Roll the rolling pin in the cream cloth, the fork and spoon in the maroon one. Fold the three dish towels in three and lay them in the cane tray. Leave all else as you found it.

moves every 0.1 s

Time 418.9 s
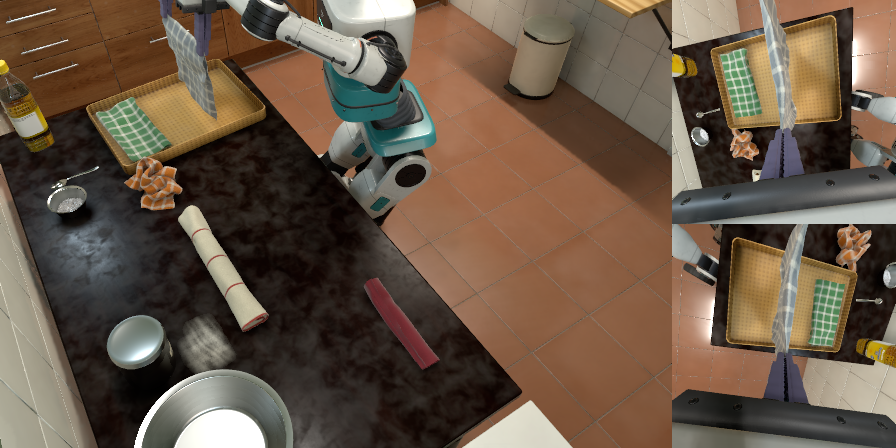C550 R377718635483598488420479444002e439679693 L411718587483598488580521556002e463659532

hold
hold
hold
hold
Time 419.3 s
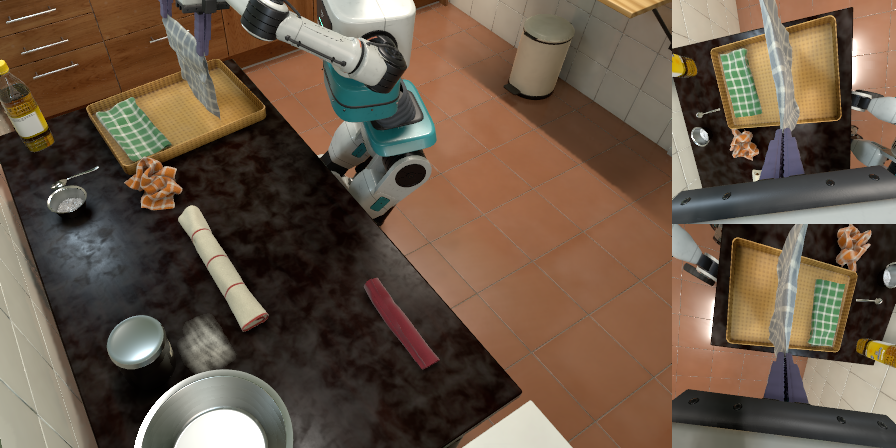C550 R377718635483598488420479444002e439679693 L411718587483598488580521556002e463659532

hold
hold
hold
hold
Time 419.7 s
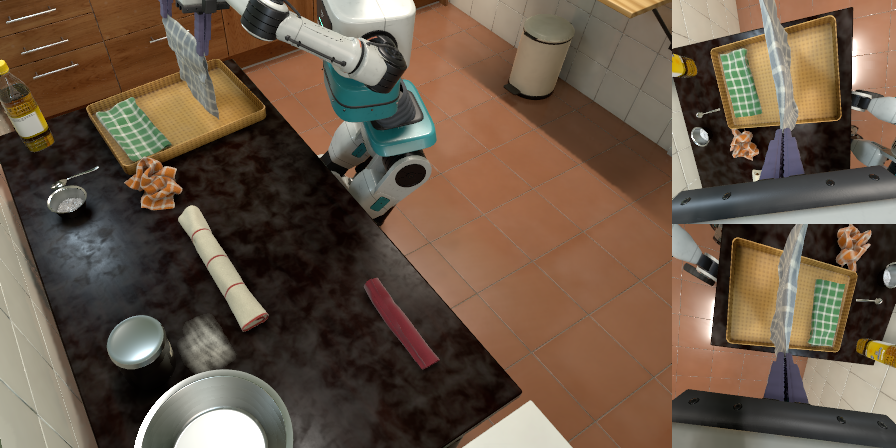C550 R377718635483598488420479444002e439679693 L411718587483598488580521556002e463659532

hold
hold
hold
hold
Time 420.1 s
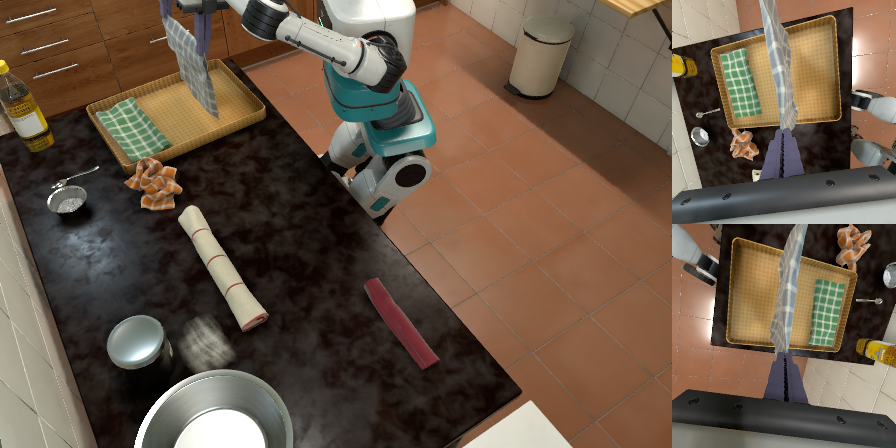C550 R377718635483598488420479444002e439679693 L411718587483598488580521556002e463659532

hold
hold
hold
hold
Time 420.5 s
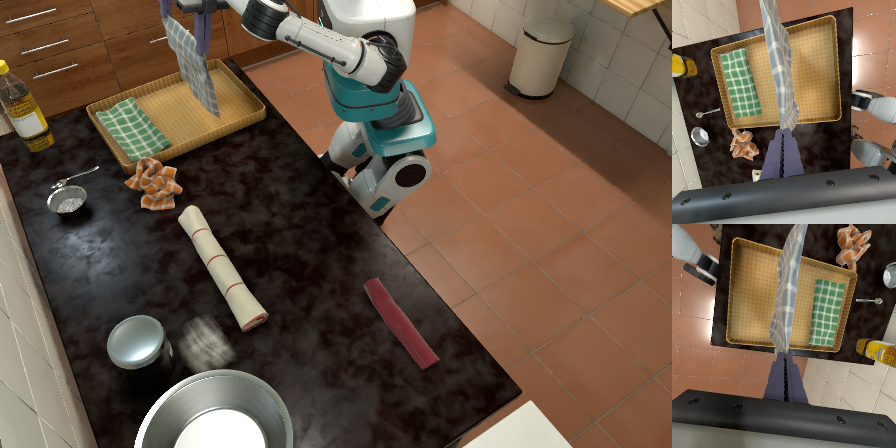C550 R377718635483598488420479444002e439679693 L411718587483598488580521556002e463659532

hold
hold
hold
hold
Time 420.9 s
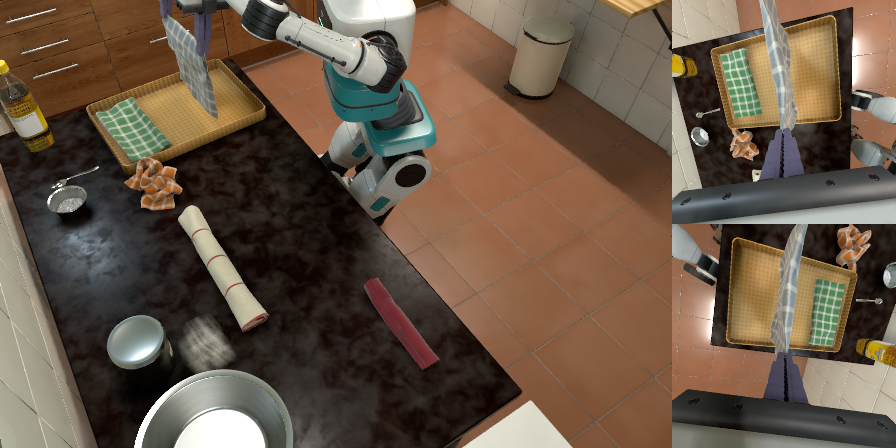C550 R377718635483598488420479444002e439679693 L411718587483598488580521556002e463659532

R492505494 L492505494
R485511488 L484511488
R486516489 L486516490
R494517495501500500500 L494517496
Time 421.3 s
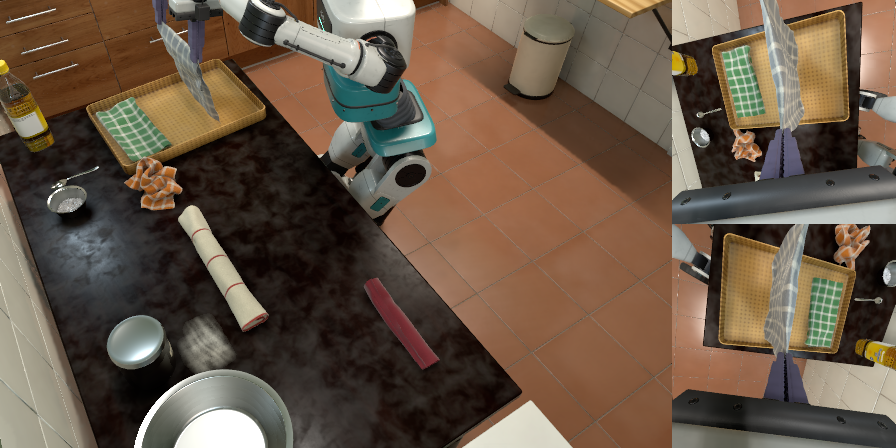C550 R373722632483598488420479444002e436680689 L406722583483598489580520556002e462662531

R503515503501500499500 L503514503500500499500
R510512507e504502511 L510512507501500498500
R515509511501500498500 L516509511502500498500
R519507513501500497500 L519507513502499498500e501497501
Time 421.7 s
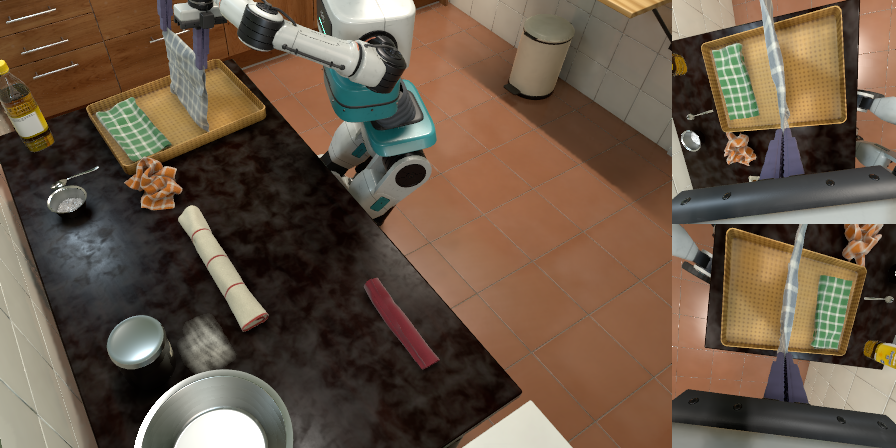C550 R376728634484598490419481444002e438682693 L410728586485598490581518556002e461664530

R519509513502500497500 L518508513501499497500
R517512512502500497500 L516511512501500497500
R515514511 L515514511502500498500
R514514510501500498500 L515515510502500498500
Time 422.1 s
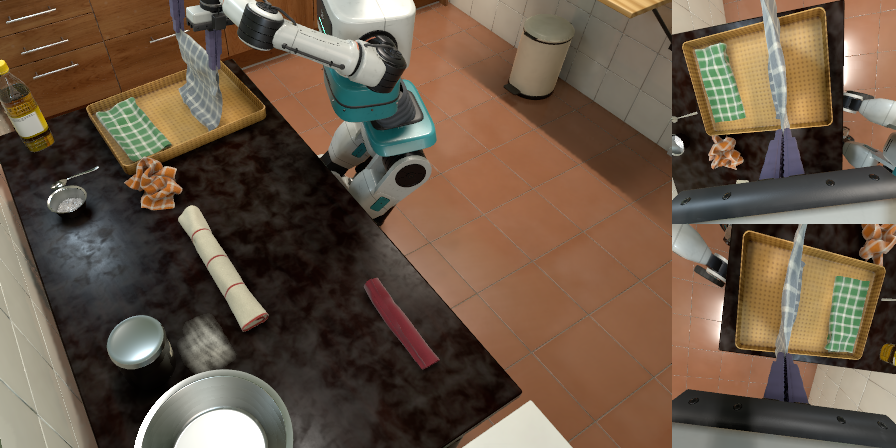C550 R384733640488599492419485444002e441684699 L417733591488599491581514557002e460664531

R514514510502500497500 L515515510502500497500
R514515510502500497500 L514515510502500497500
R514516510502499497500 L513516510502500498500
R513516510502499497500 L513516510502500498500
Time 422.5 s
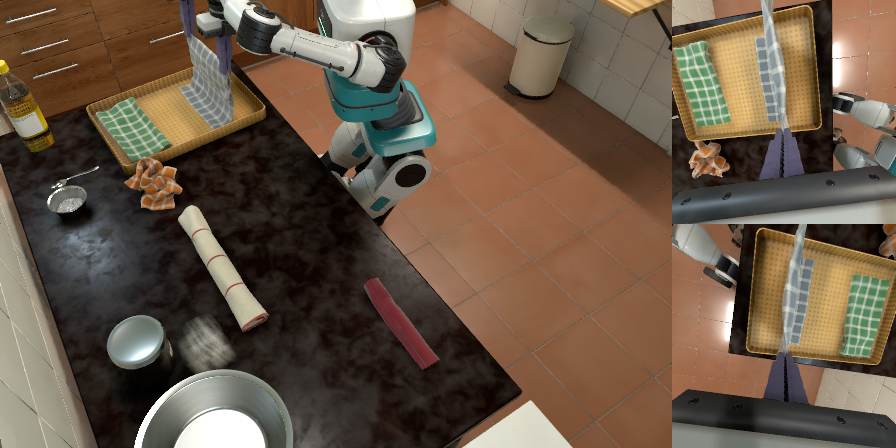C550 R390739644492599494418490443002e444687704 L424739596492599494582510557002e459668531

R513516510502500497500 L513516509502500497500
R513517509502500497500 L513516509502500497500
R514517509 L514516509502500497500e498504503
R514516509501500498500 L514516509e498504504
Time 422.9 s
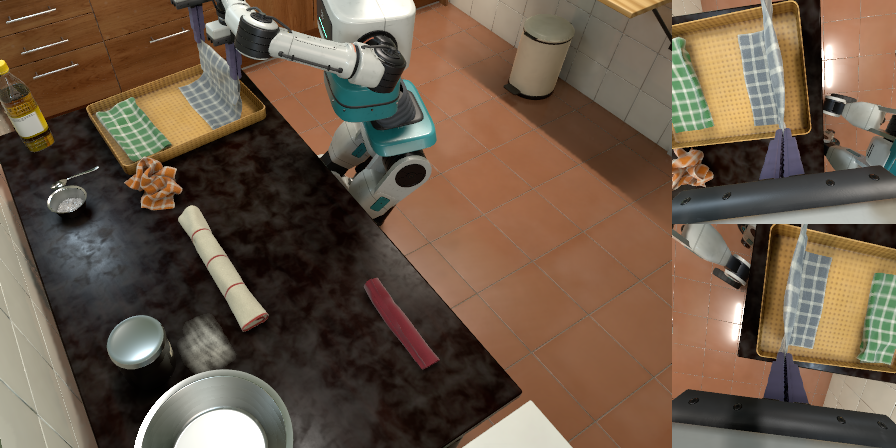C550 R396747648495600497418494443002e446690708 L430747600496600497582505557002e458671532

R513515510502500497500 L513515509502500498500e497507503
R513516509502500497500 L513516510502500497500
R513516509502500497500 L513516509502500497500
R512515509502500497500 L512515509502500498500
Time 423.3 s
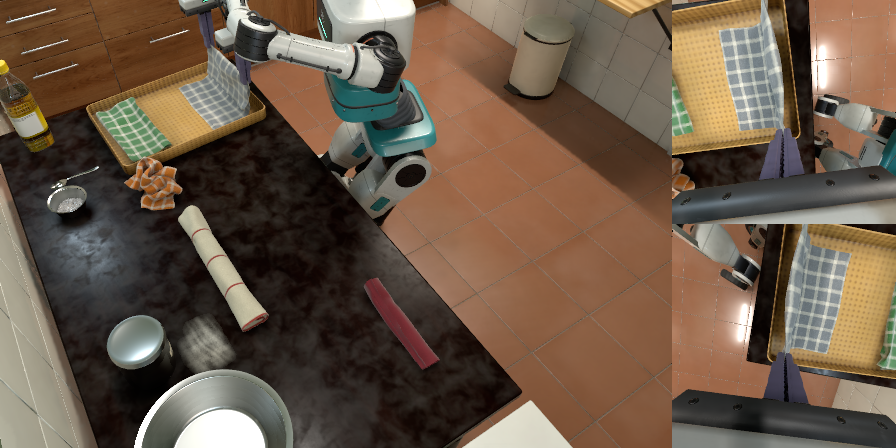C550 R402754652499600499418499443002e449693711 L436754604499600499582501557002e456674533

R507509506 L507509505
L503503502
hold
R500500499 L500500500
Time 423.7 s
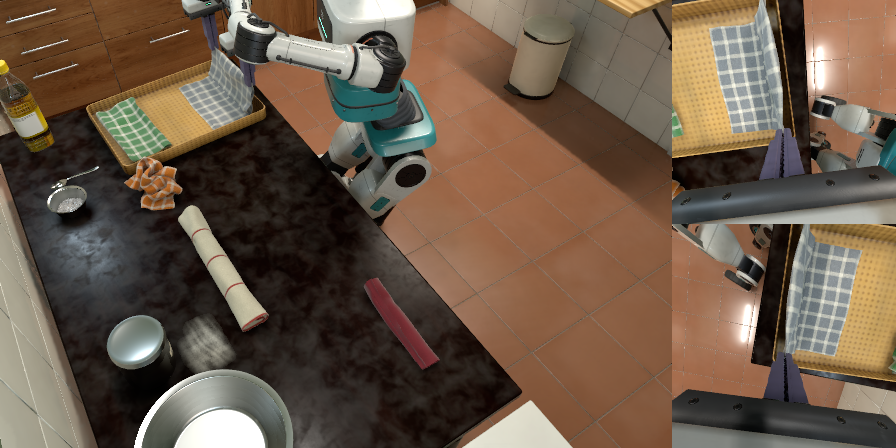C550 R404756653501600500418501443002e450693712 L438756605500600500582500557002e456675533

hold
R500500500
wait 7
R501495500 L500495500500500499500
R501490501 L501490500
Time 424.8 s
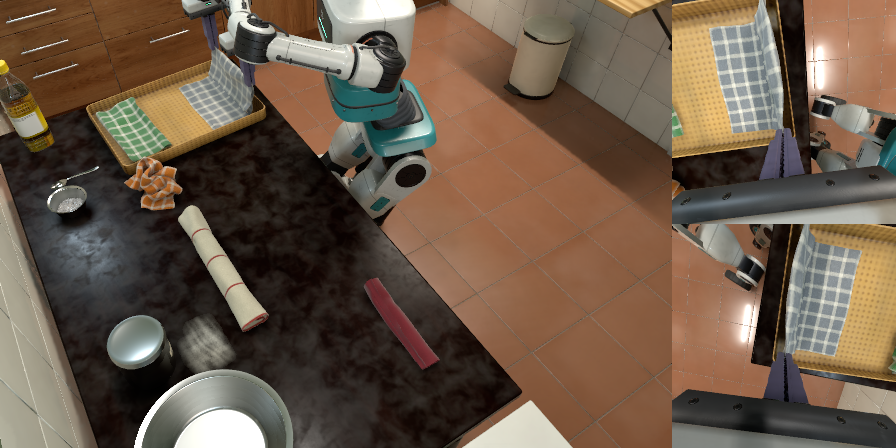C550 R404755653501600500418501443002e450693712 L437755605501600500582499557002e456675533

R501488501501500499500 L502488501501500499500
R502488501 L501488501501500498500
R502488501501500498500 L501489500501500498500
R502489501 L501489501
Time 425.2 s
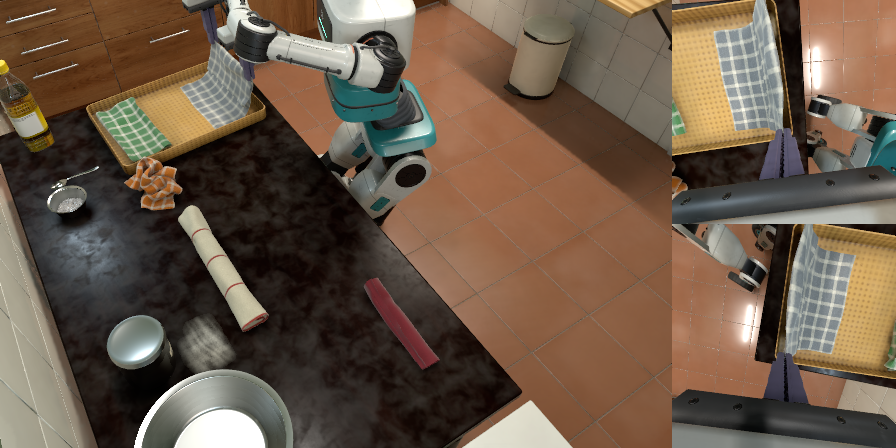C550 R405750654502600501418502443002e450691712 L438750605503600501582497557002e456674533

R501493500 L501493501
hold
hold
hold
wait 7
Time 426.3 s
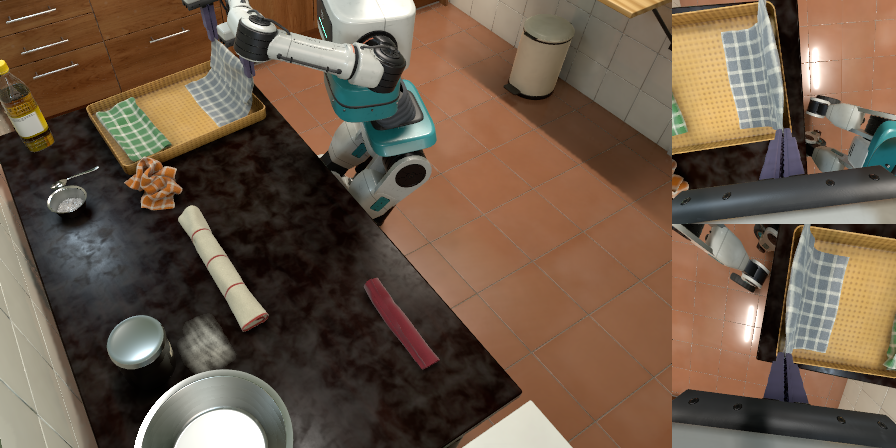C550 R405748654502600502418503443002e449691711 L438748606503600501582497557002e457673533

R501499501501500499500 L502498500501500499500
R502499500502500498500 L503498500502500498500
R498505497502500497500 L499505497503500497500
R493512495502500497500e490498488 L494513495503500497500
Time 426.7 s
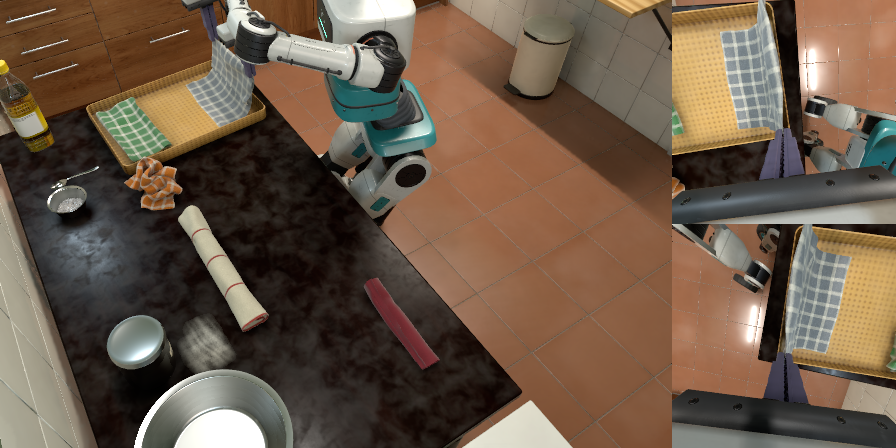C550 R405749654505600503418506443002e448691710 L439749605505600504582493557002e456674531

R491515494503500497500 L491515494502500497500e498509494
R491513494502500498500 L490513494502500497500
R491512494502500498500 L491512494502500497500
R491513493502500498500 L490512493502500498500
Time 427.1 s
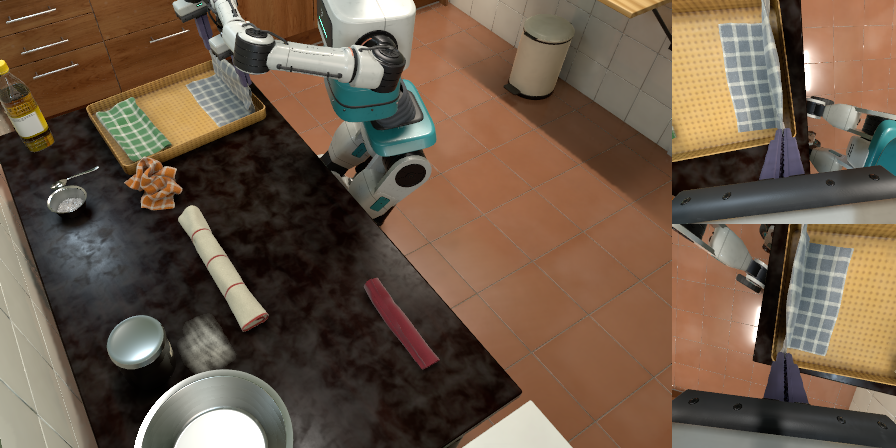C550 R401755651509599507418512444002e443691704 L435755603510599507582488557002e455679528

R491512493502500498500 L490512493502500498500
R491511493501500498500 L490512493502500498500
R490511493501500497500 L491511493501500498500
R490511493502500497500 L490511493501500498500
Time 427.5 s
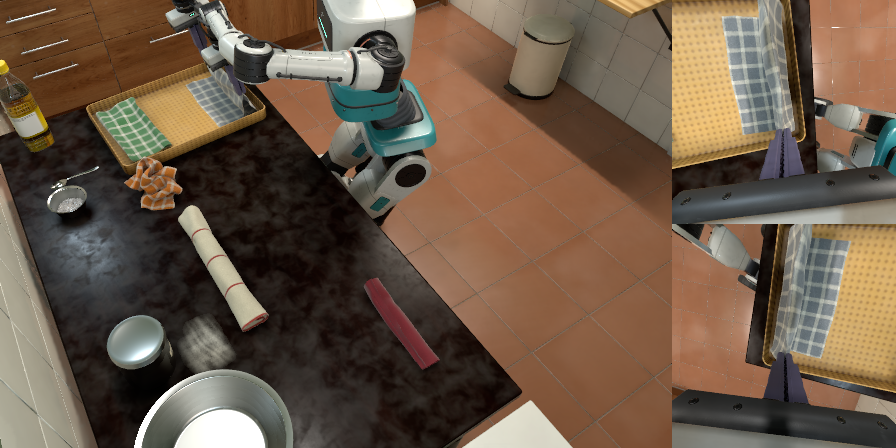C550 R397760648514599509419516444002e438693697 L430760600513599510581484556002e455684526

R490511493502500498500 L491511493502500497500
R490511493502500498500 L490511493502500497500
R490511493502500498500 L490511493502500498500
R491511494502499498500 L491511493502500498500
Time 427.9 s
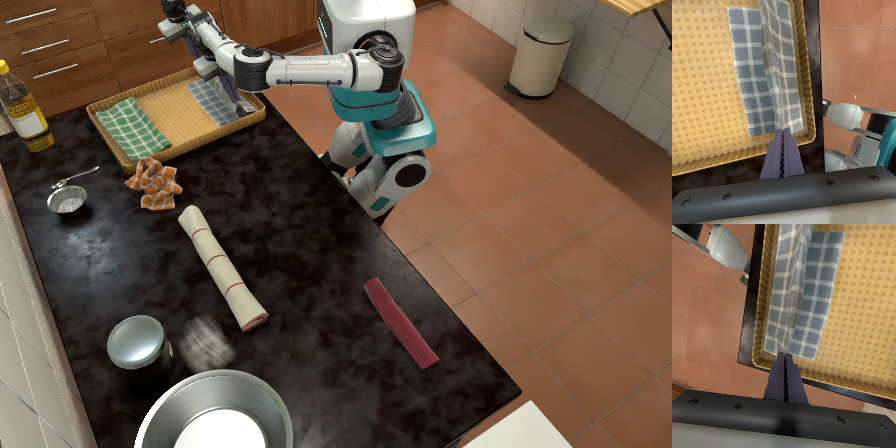C550 R392765645518598512419521445002e434695689 L426765596518598512580479555002e454689525

R491511494502500498500 L491511493502500497500
R490511493502500498500 L490511494502500497500
R490511493502500497500 L490511494502500498500
R491512493502500497500 L491511493502500498500
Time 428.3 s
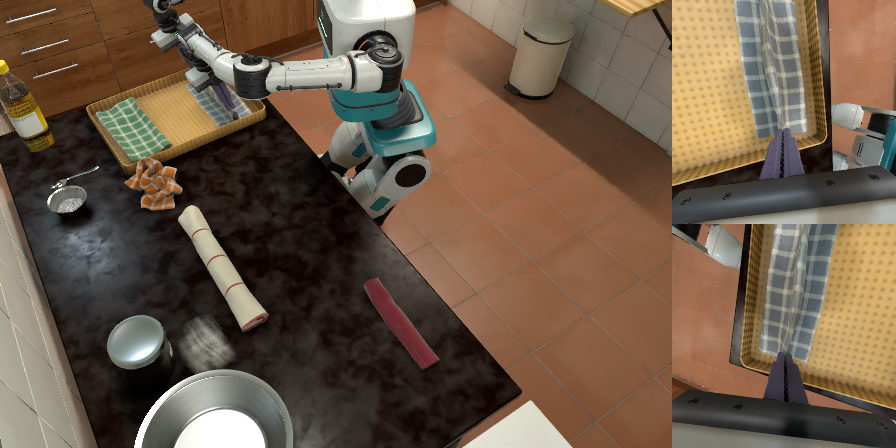C550 R388770642522596515421526445002e431698680 L422770594522596515579473555002e454694525

R492512494502500498500 L492512493502500497500
R492512494503500497500 L492513494502500497500
R492513494503500497500 L492513495502500497500e499510505
R493512495503500497500 L493512496502500497500e498508508
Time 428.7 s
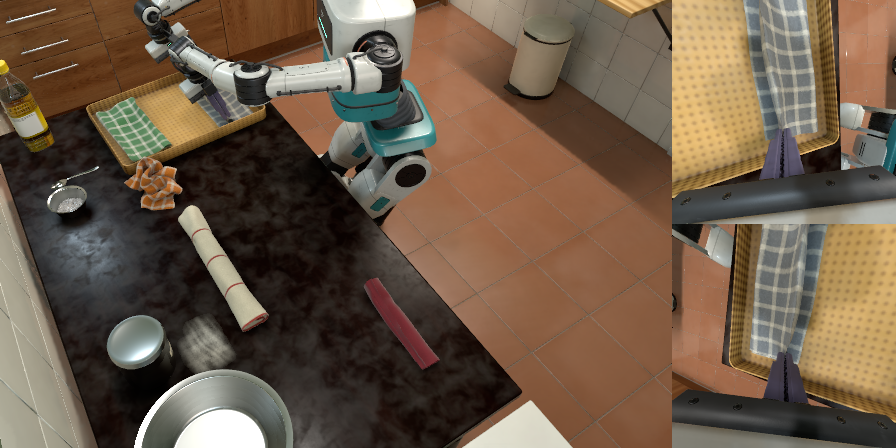C550 R384775639527595518422532446002e428701668 L418775591526595518578468554002e453699527

R496507498 L496507498502500498500
R498502499
hold
hold
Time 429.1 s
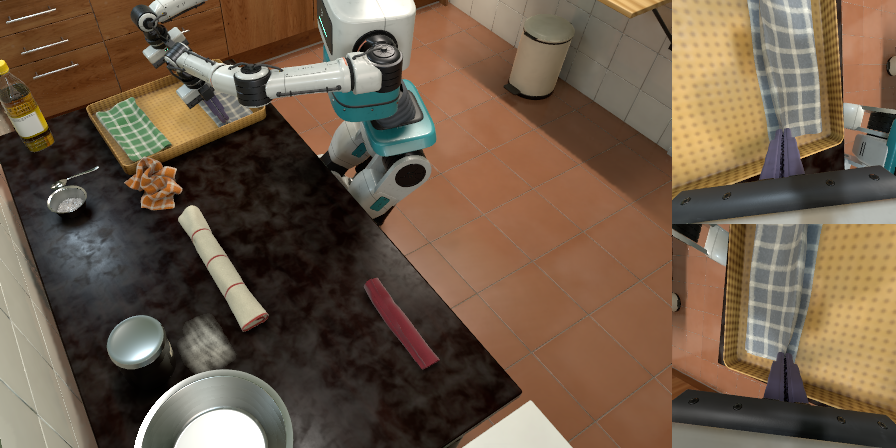C550 R383777639528594520422534447002e428703664 L417777590528594520578466553002e453701527

hold
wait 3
L500500500500500499500
R500500500500500499522 L500500499500500499522
R499499499499499500500 L499500499499500500500
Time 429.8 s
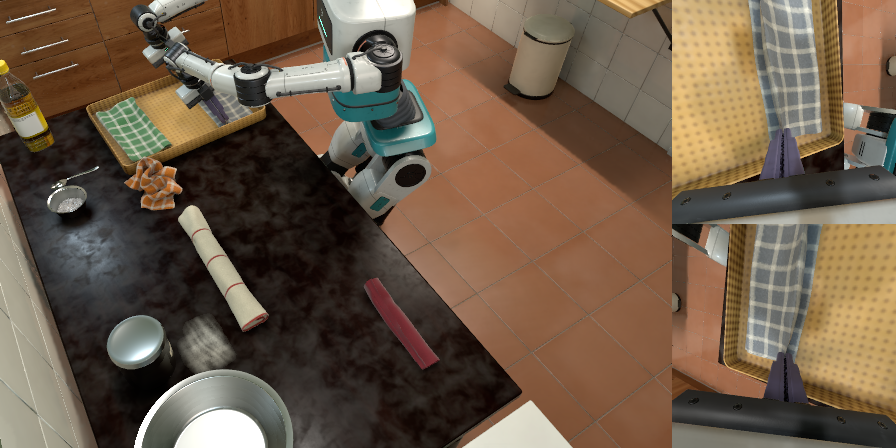C550 R383777639528594520423534447002e428703664 L417777590529594520577465553002e453701528

R498499497498499501500 L498499498498500501500
L498499499
R500499499 L499500500500500501500
hold
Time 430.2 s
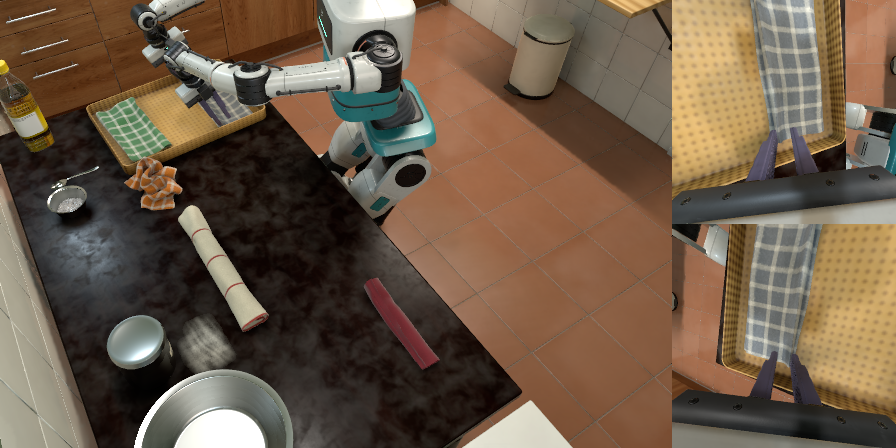C550 R383777638527594518423533446024e428702664 L416777590527594519578467554024e453700528

hold
hold
hold
R491501494497500504500 L492500494497499504500
R483501489494500509500 L484500488494499509500
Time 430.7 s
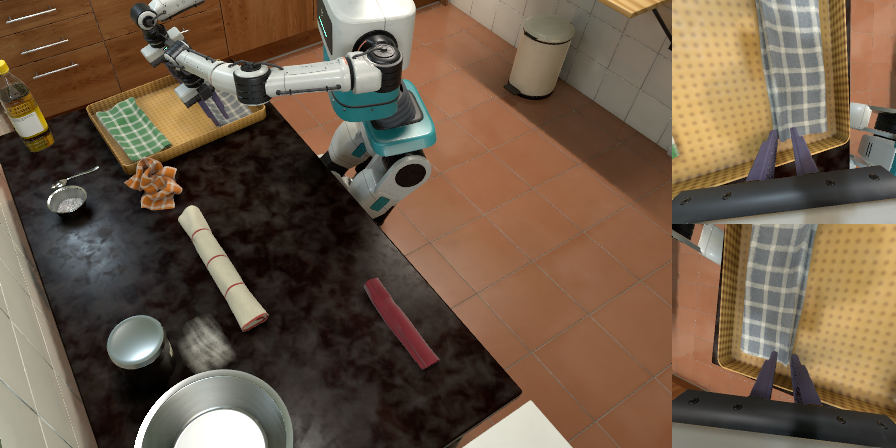C550 R380777636523596515421528445024e428702664 L414777588523596516579472555024e453700528

R480500487493501511500 L481500486492500511500
R482499488493501511500 L482499487492500510500
R487494491493500510500 L487493491493500509500
R493486495494500508500 L493486495495500508500
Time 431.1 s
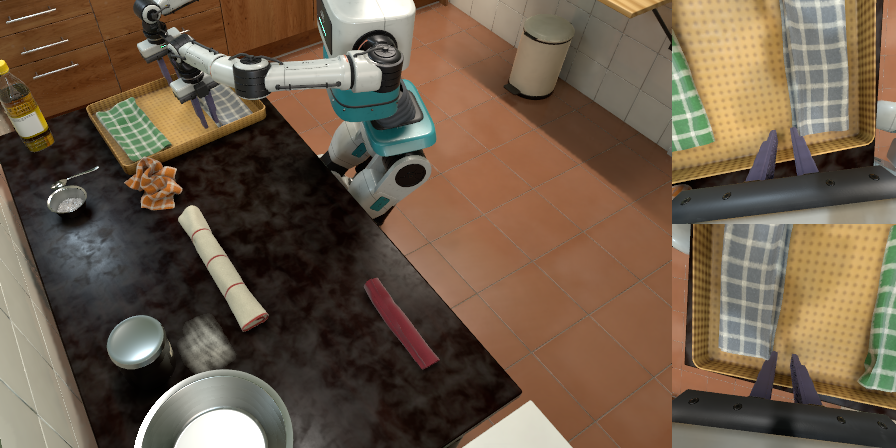C550 R373775632508600506418510443024e429701671 L407775583508600505581490557024e453695527

R496480497495500507500 L496480497495500508500e502479497
R497478498495500507500 L497478498495500507500e502476501
R498478499496500506500 L499478500496500505500
R500479500497500504500 L500479500497500504500
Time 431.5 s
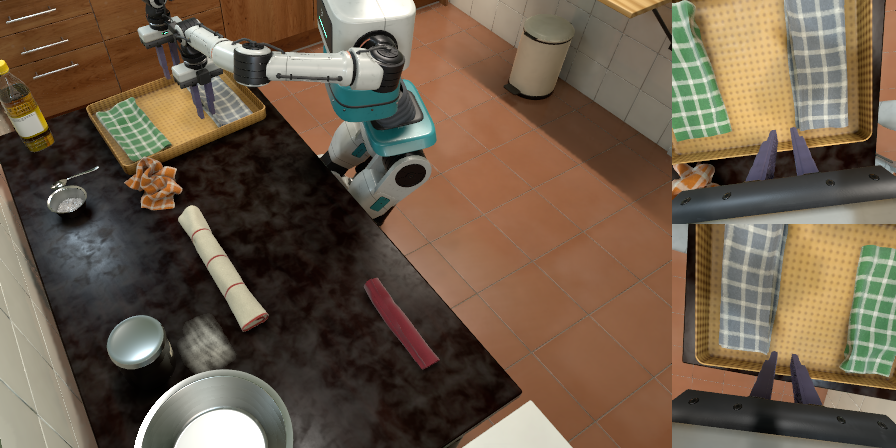C550 R372766631498600499418498443024e431696680 L406765583498600499582502557024e454686526

R501480500497500503500 L500480500497500504500
R501481501497500503500 L501480501497500504500
R502480502497500504500 L503480502497500503500
R503480502497500504500 L503480502498500503500
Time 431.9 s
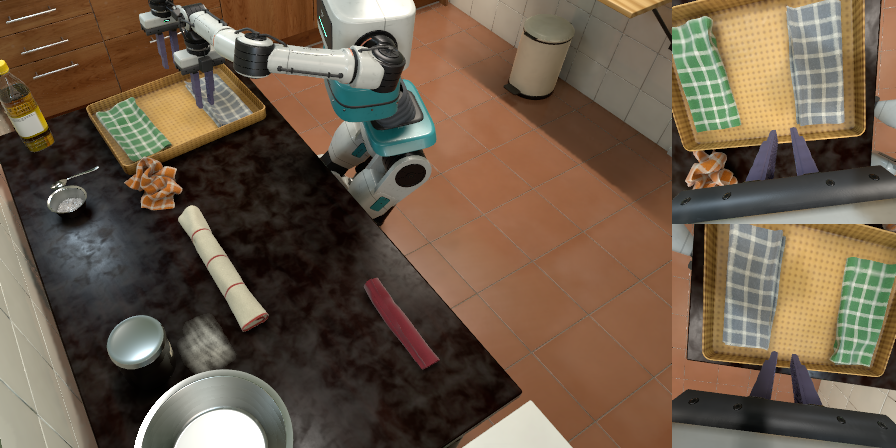C550 R373757632492600495418491443024e433693686 L407757583493600495581509557024e455680527

R504480503497500503500 L504481503498500504500
R504482503498500503500 L504482503497500503500
R503489502 L503489502
hold
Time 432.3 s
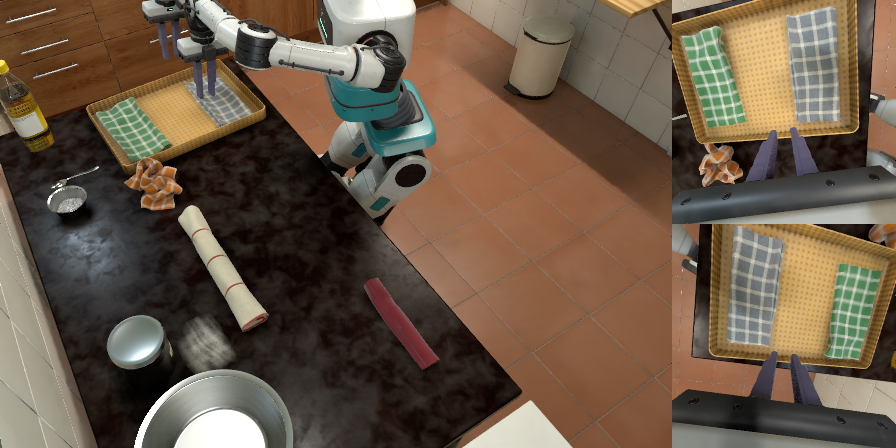C550 R375750633488599492419486444024e435690691 L408750584489599492581514557024e457675527

L500500500500500500500
L500500500
hold
hold
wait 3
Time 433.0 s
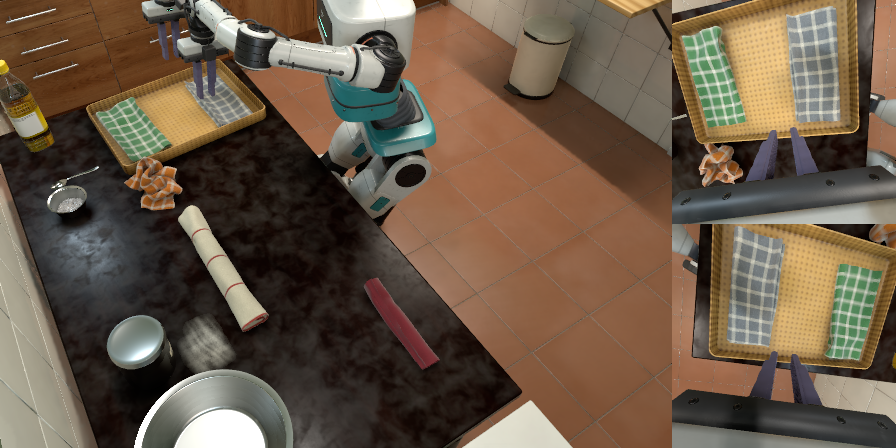C550 R375751633489599493418486444024e435690691 L408750584489599492581514557024e457675527

L495503486496495503500e502495499
L490506473492490506500e503493498
L489506468491488507500e501495500
L489506468491487506500e501497500
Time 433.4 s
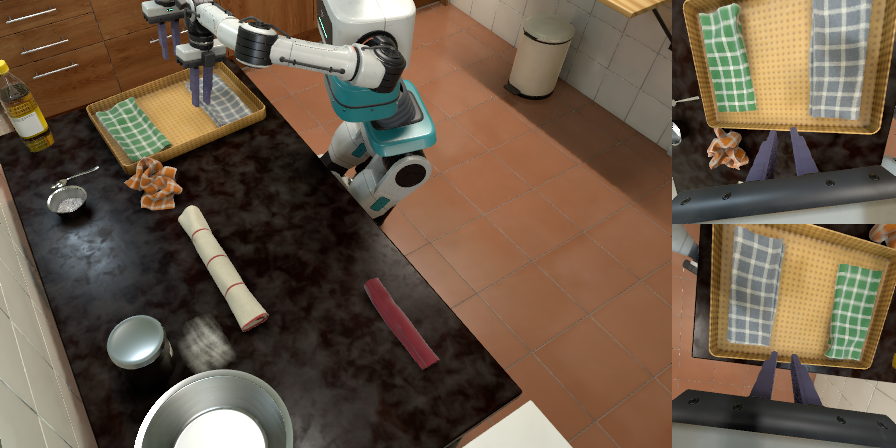C550 R375751633489599493418486444024e435690691 L405753575484597481572525565024e457673527

L489506468491487506500e500499501
L489506468490487506500e500499503
L490505468490487507500
L490505468490488507500
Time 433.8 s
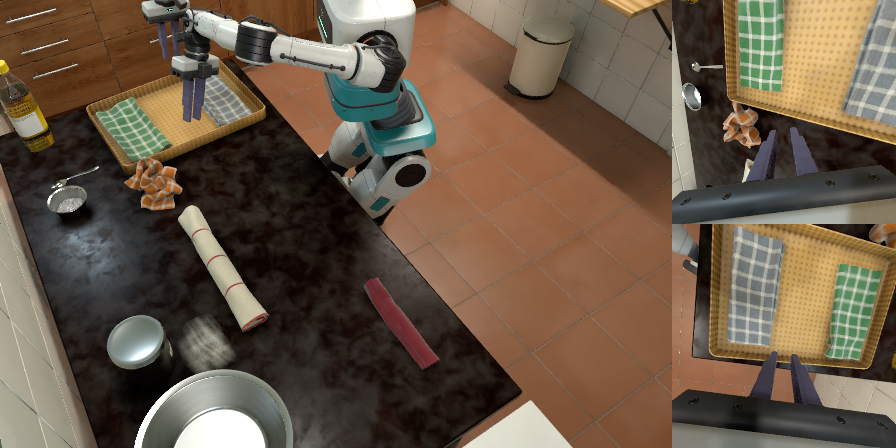C550 R375751633489599493418486444024e435690691 L400755561480591464555541573024e457673528

L490506469491488506500
L491506469491487506500
L491505468490487507500
L490505469490488507500e497507508
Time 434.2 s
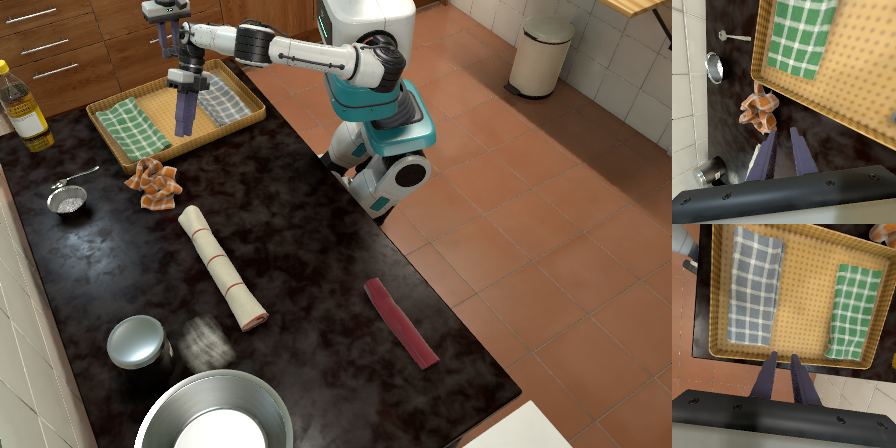C550 R375751633489599493418486444024e435690691 L396758547480583448536556575024e456676530

L491505469491488506500e497507509
L492504471492489506500
L495503483495493504500
L498501494
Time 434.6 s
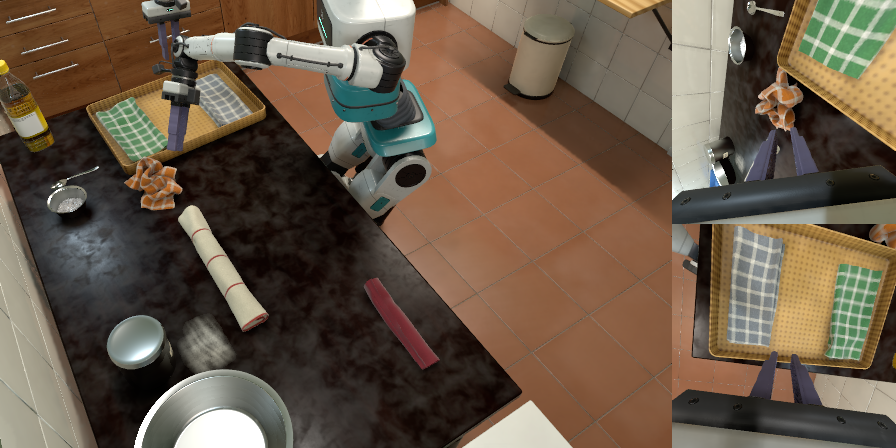C550 R375751633489599493418486444024e435690691 L392759536482575436519566572024e455679532

hold
hold
hold
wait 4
L499508493e497509495
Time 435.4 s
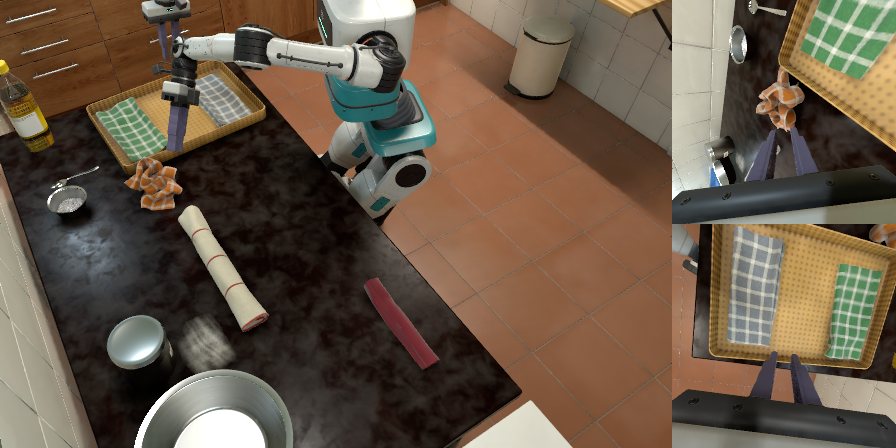C550 R375751633489599493418486444024e435690691 L392759535482575436519567572024e455679532

L497517486e497516489
L496521483e497517490
L496519485499500500500e498515494
L496519485e499517492
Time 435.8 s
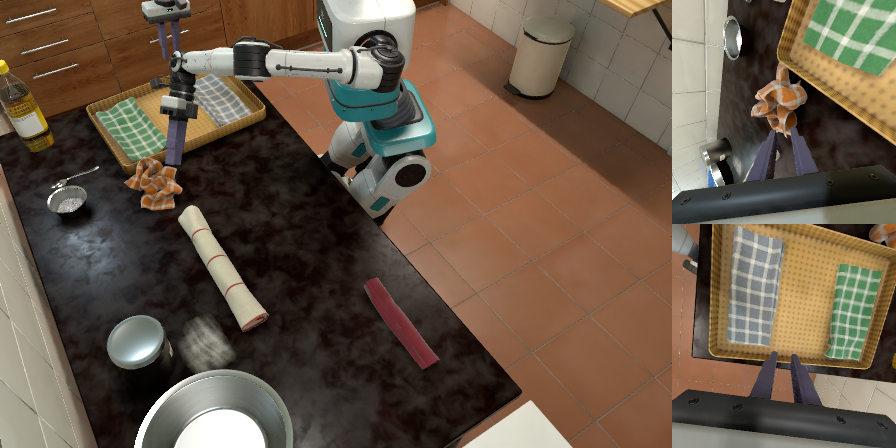C550 R375751633489599493418486444024e435690691 L390767529483574435519567572024e454686528

L496518485e499519490
L498511490e500512492
L500503497500500500500
hold
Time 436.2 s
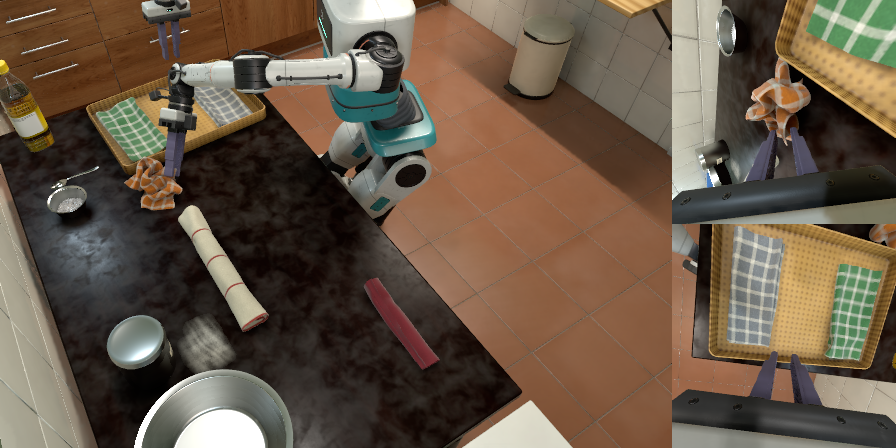C550 R375751633489599493418486444024e435691691 L389772525483574435519567572024e454691525

hold
L500500500500500500476
hold
hold
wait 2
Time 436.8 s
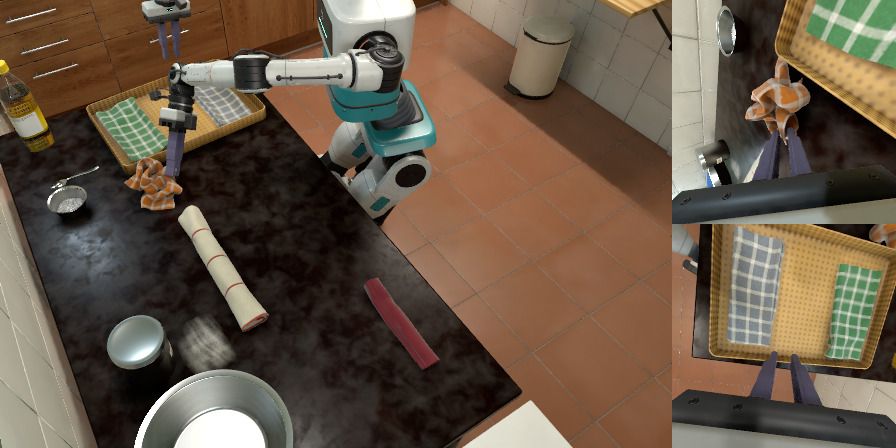C550 R375751633489599493418486444024e435690691 L389772525483574435519567572014e454691525

hold
hold
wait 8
R501498500500500500526 L500482500501502500500
R502496500 L500463501501505499500
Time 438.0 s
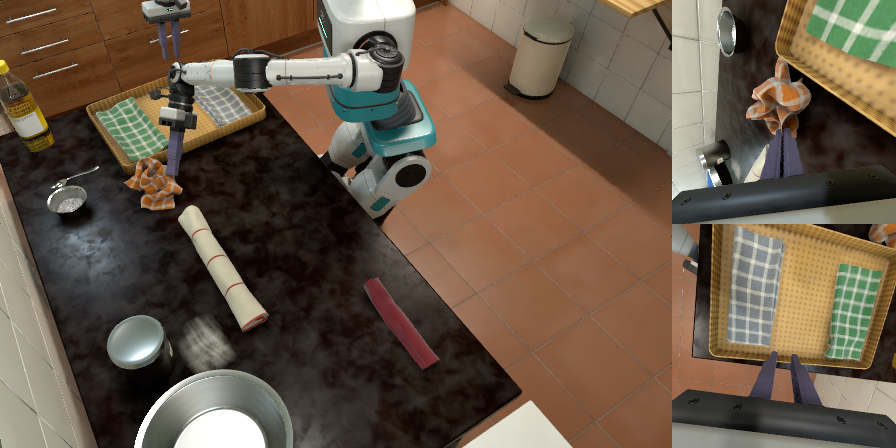C550 R375751633489599493418486444024e435690691 L390772525483574435520567571002e454689524

R504494500 L501455502501506499500
R505494500 L502456502501506499500e509471489
R505494500499501500500 L503457502502507498500e512469488
R506494499499503501500 L504457502502509498500
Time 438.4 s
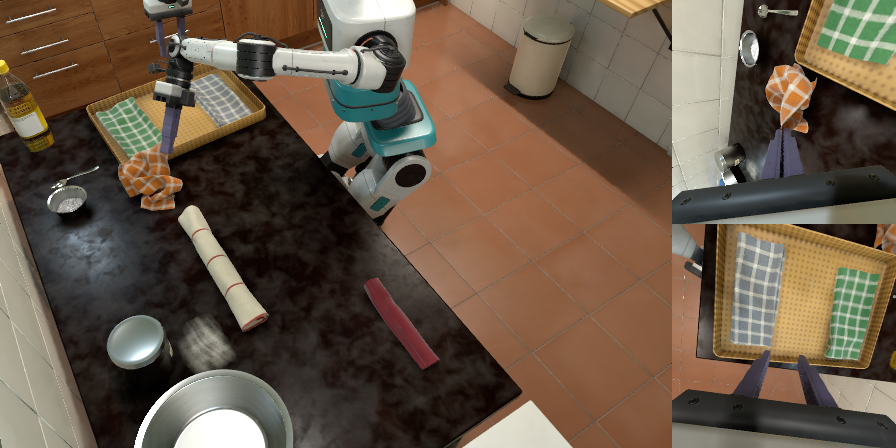C550 R377748633488599492418486444050e436689692 L390750526477576439528565571002e459676518

R509493497499504501500 L505458503501511498500
R511492496500504501500 L507458503501511498500
R513491495500505501500 L509458504502511498500
R515491494499505501500 L510458504502511498500e519476486
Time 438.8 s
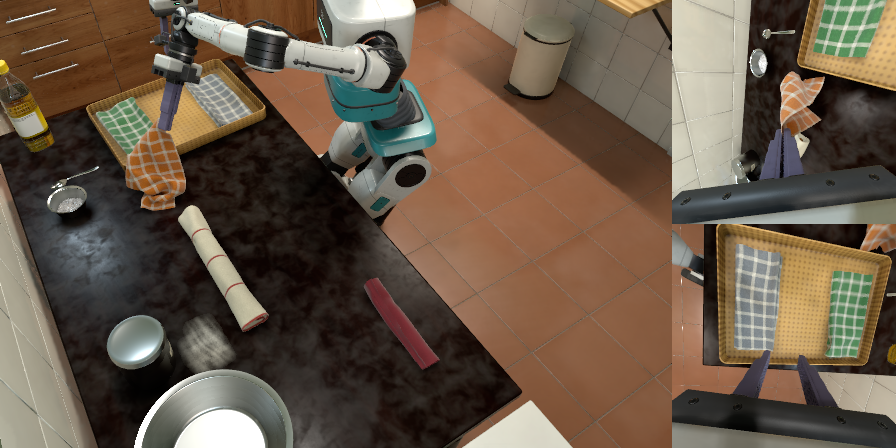C550 R381744631486599492415484450050e437688694 L393731527469578446542562566002e466665511

R516491494499505500500 L511459504502511498500e520477488
R515491494499505500500 L511459505502511498500e520480488
R515491493499505501500 L512460505502512498500
R515491493499505502500 L513460505501512498500
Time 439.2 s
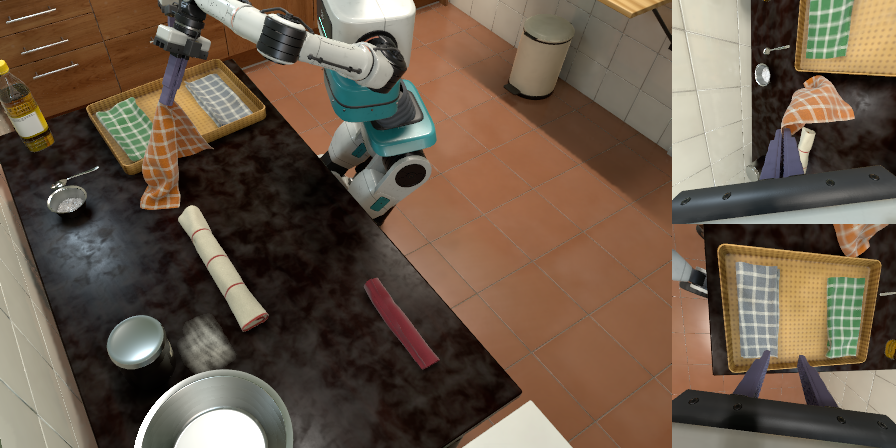C550 R388740628484598492412482457050e439686696 L398713529462581455555559559002e475656505

R515491493499505502500 L514459505501512498500
R514491492499506502500 L514460506502512498500
R515491492499506502500 L516461506502512498500e519487492
R516491491499506502500 L517461507502512498500e519487494
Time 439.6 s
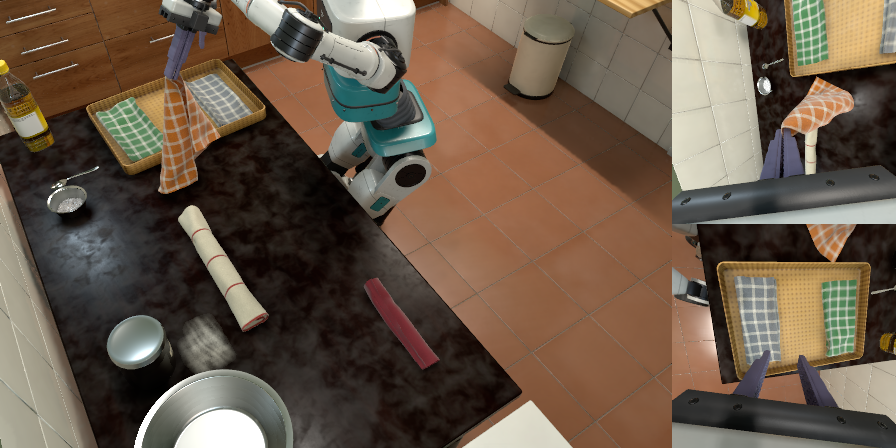C550 R394737625480598492409479464050e440684697 L404697531457582463565557551002e483650500

R516491492499506502500 L519461508502512498500e518489494
R517492491499506501500 L520463508502512498500e516491494
R518492491499506501500 L522465508502513498500e516492494
R518493491500505501500 L524467509502514498500
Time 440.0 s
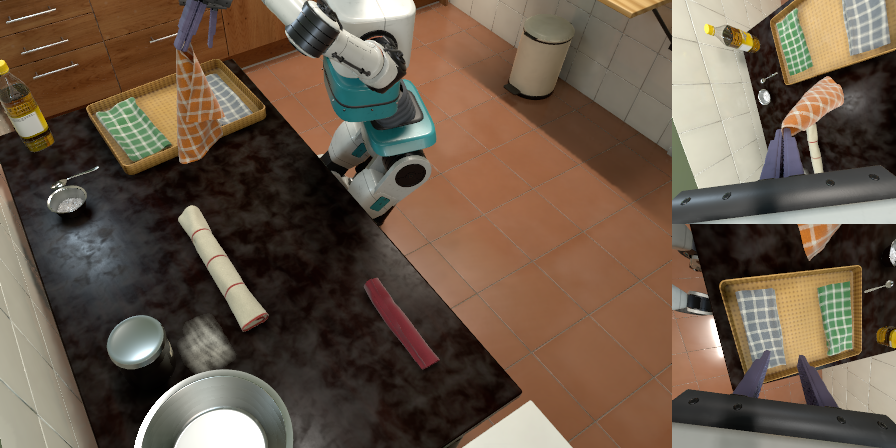C550 R402733621476597493407475474050e440681696 L414678535453585476576553537002e491646497

R519494492500505501500e500490495 L527468511502514498500
R518495492500506501500 L527472510502512497500
R511497495 L517483506501507498500
L505495502
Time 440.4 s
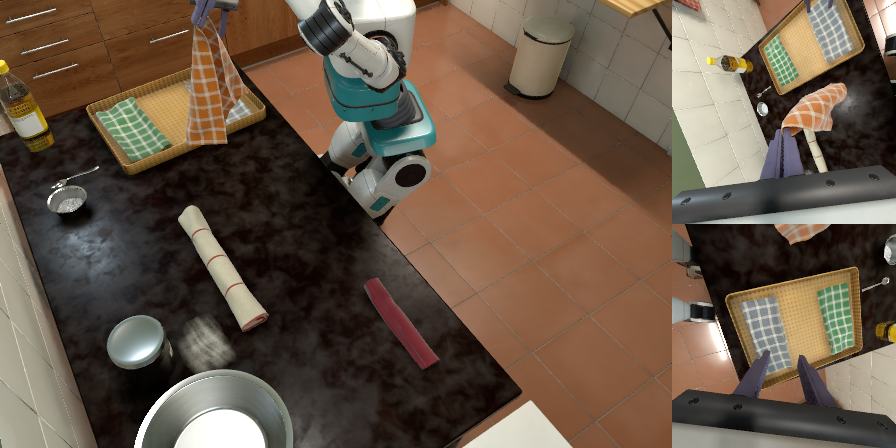C550 R409730617474596495406473481050e439678694 L424667539452587486583550525002e496644495

hold
hold
hold
L500500500500501500500
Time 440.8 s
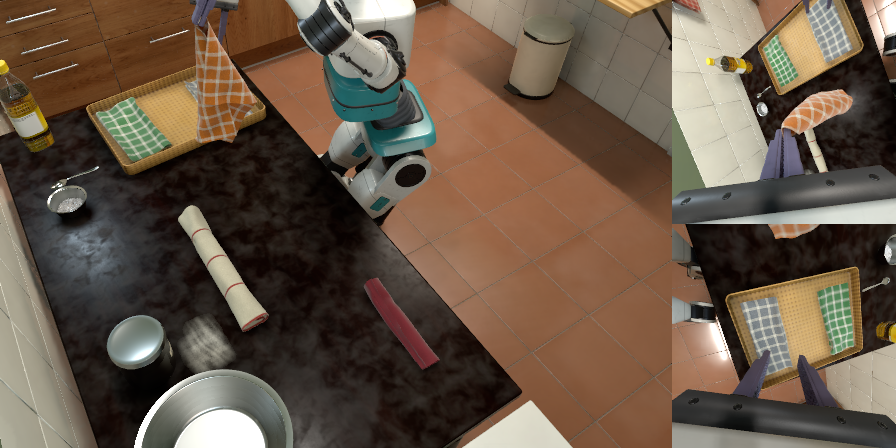C550 R409730617474596495405474481050e439678694 L424667539452587486583550525002e496644495

hold
hold
hold
B500500505
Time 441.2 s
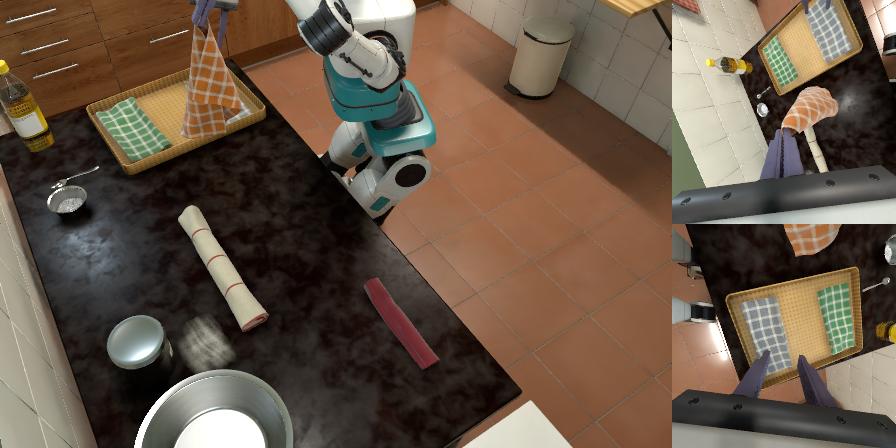C550 R409731617474597495405474481050e439678694 L424667539452587486583550524002e496644495

B500500517
B500500533
R501500498 L501500498 B500500547
B500500558
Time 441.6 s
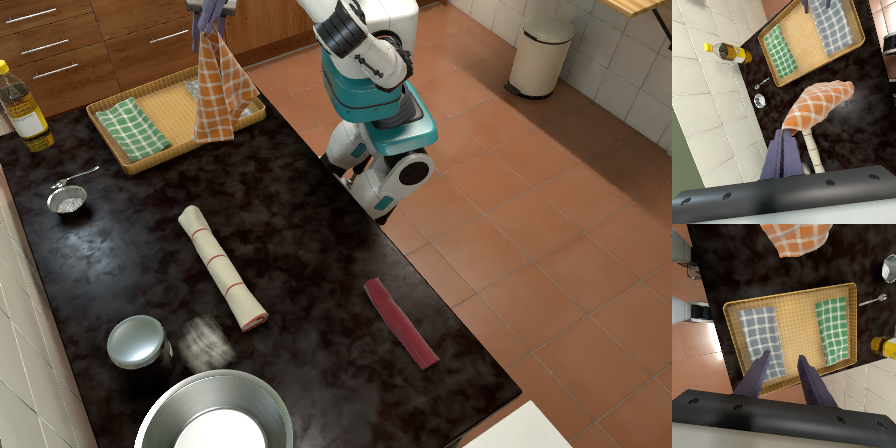C550 R408731606475597492408474472050e431678685 L430667530454587482581550532002e506644493

B500500566
L500500500500499500500 B500500569
B500500566
B500500560
